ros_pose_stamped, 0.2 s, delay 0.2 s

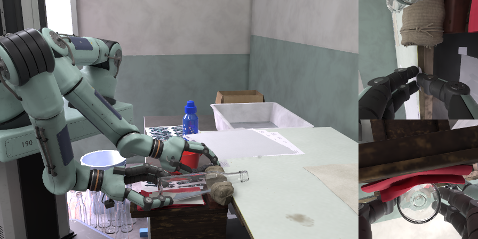R 539 24 166, 61 76 -24, -71 65 26, 65, tips 0 -45 177, 15 43 178, -15 43 178. L 552 242 175, 61 72 -34, -22 -26 -94, 0, tips 0 8 178, 15 -8 180, -15 -7 180. Camera 1201 -709 644, -61 74 -27, 77 64 0
right_pose: {position: {x: 0.5393, y: 0.0240, z: 0.1655}, orientation: {x: -0.244, y: 0.750, z: 0.338, w: 0.514}}
right_gripper: {position: 0.0654}
right_thumb: {thumb_x: 0.0000, thumb_y: -0.0447, thumb_z: 0.1768}
right_index: {index_x: 0.0152, index_y: 0.0433, index_z: 0.1778}
right_middle: {middle_x: -0.0152, middle_y: 0.0432, middle_z: 0.1777}
left_pose: {position: {x: 0.5520, y: 0.2420, z: 0.1752}, orientation: {x: -0.769, y: 0.283, z: -0.198, w: 0.538}}
left_gripper: {position: 0.0000}
left_thumb: {thumb_x: 0.0000, thumb_y: 0.0083, thumb_z: 0.1780}
left_index: {index_x: 0.0152, index_y: -0.0081, index_z: 0.1799}
left_middle: {middle_x: -0.0152, middle_y: -0.0075, middle_z: 0.1796}

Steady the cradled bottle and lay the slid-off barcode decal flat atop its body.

right_pose: {position: {x: 0.5393, y: 0.0243, z: 0.1654}, orientation: {x: -0.244, y: 0.750, z: 0.338, w: 0.514}}
right_gripper: {position: 0.0506}
right_thumb: {thumb_x: 0.0000, thumb_y: -0.0402, thumb_z: 0.1764}
right_index: {index_x: 0.0152, index_y: 0.0401, index_z: 0.1780}
right_middle: {middle_x: -0.0152, middle_y: 0.0402, middle_z: 0.1773}
left_pose: {position: {x: 0.5526, y: 0.2420, z: 0.1786}, orientation: {x: -0.769, y: 0.283, z: -0.198, w: 0.537}}
left_gripper: {position: 0.0003}
left_thumb: {thumb_x: 0.0000, thumb_y: -0.0027, thumb_z: 0.1729}
left_index: {index_x: 0.0152, index_y: 0.0021, index_z: 0.1755}
left_middle: {middle_x: -0.0152, middle_y: 0.0016, middle_z: 0.1755}
